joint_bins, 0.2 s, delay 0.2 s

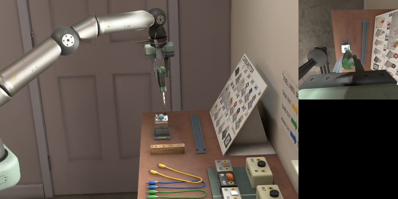R joints -2 57 -17 35 15 85 114, 751 -41 250, 6 0 -100, 85 -52 5, 32. Torso joints 579. Base. Camera -308 -1557 845, 51 78 -35, 82 -56 -5

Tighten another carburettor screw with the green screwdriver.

132 125 141 133 117 125 39 60 128 128 128 128
